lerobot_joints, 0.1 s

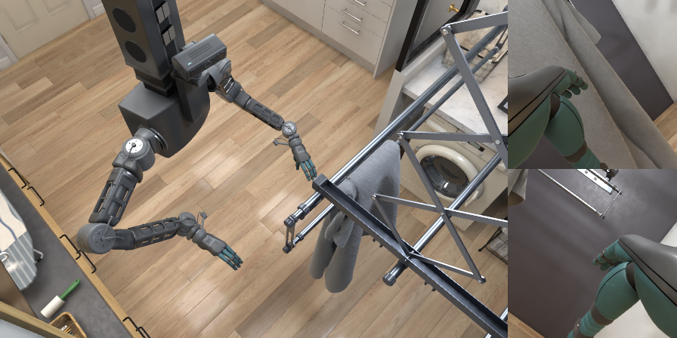R joints 90 80 -142 134 -39 -67 121, 445 -323 1198, 61 -6 -79, 79 -6 61, 96, tips 15 -12 123, 21 106 124, 4 107 126, -13 107 121. L joints -16 23 0 97 -87 32 101, 479 240 1048, 46 -34 -82, -67 47 -57, 96, tips 15 25 116, 21 -118 117, 4 -119 117, -13 -120 114. Torso joints 657. Base. Camera 870 -729 2785, -30 43 -85, 85 52 -4
{"right_j1.pos": 90.0, "right_j2.pos": 80.4, "right_j3.pos": -142.1, "right_j4.pos": 133.7, "right_j5.pos": -38.6, "right_j6.pos": -66.7, "right_j7.pos": 121.1, "right_grip.pos": 100, "right_thumb_x.pos": 15.2, "right_thumb_y.pos": -12.3, "right_thumb_z.pos": 123.0, "right_index_x.pos": 21.1, "right_index_y.pos": 105.6, "right_index_z.pos": 124.2, "right_middle_x.pos": 3.7, "right_middle_y.pos": 106.6, "right_middle_z.pos": 125.6, "right_ring_x.pos": -12.6, "right_ring_y.pos": 106.9, "right_ring_z.pos": 121.2, "left_j1.pos": -16.3, "left_j2.pos": 22.8, "left_j3.pos": -0.2, "left_j4.pos": 97.4, "left_j5.pos": -86.5, "left_j6.pos": 32.5, "left_j7.pos": 101.3, "left_grip.pos": 100, "left_thumb_x.pos": 15.0, "left_thumb_y.pos": 24.8, "left_thumb_z.pos": 115.8, "left_index_x.pos": 21.1, "left_index_y.pos": -118.3, "left_index_z.pos": 116.8, "left_middle_x.pos": 4.1, "left_middle_y.pos": -118.7, "left_middle_z.pos": 117.3, "left_ring_x.pos": -12.9, "left_ring_y.pos": -119.7, "left_ring_z.pos": 113.8, "t1.pos": 656.8, "forward.pos": 0.0, "left.pos": 0.0, "turn_left.pos": 0.0}

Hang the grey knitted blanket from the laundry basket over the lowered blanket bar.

{"right_j1.pos": 90.0, "right_j2.pos": 80.3, "right_j3.pos": -142.1, "right_j4.pos": 133.7, "right_j5.pos": -38.6, "right_j6.pos": -66.8, "right_j7.pos": 121.1, "right_grip.pos": 100, "right_thumb_x.pos": 15.4, "right_thumb_y.pos": -12.4, "right_thumb_z.pos": 123.1, "right_index_x.pos": 21.0, "right_index_y.pos": 105.6, "right_index_z.pos": 124.0, "right_middle_x.pos": 3.7, "right_middle_y.pos": 106.8, "right_middle_z.pos": 125.6, "right_ring_x.pos": -12.6, "right_ring_y.pos": 107.1, "right_ring_z.pos": 121.1, "left_j1.pos": -24.6, "left_j2.pos": 24.4, "left_j3.pos": 3.0, "left_j4.pos": 108.1, "left_j5.pos": -90.1, "left_j6.pos": 27.8, "left_j7.pos": 108.3, "left_grip.pos": 100, "left_thumb_x.pos": 14.8, "left_thumb_y.pos": 24.6, "left_thumb_z.pos": 115.9, "left_index_x.pos": 21.1, "left_index_y.pos": -118.4, "left_index_z.pos": 116.7, "left_middle_x.pos": 4.1, "left_middle_y.pos": -118.7, "left_middle_z.pos": 117.3, "left_ring_x.pos": -12.8, "left_ring_y.pos": -119.8, "left_ring_z.pos": 113.7, "t1.pos": 656.8, "forward.pos": 0.0, "left.pos": 0.1, "turn_left.pos": 0.0}
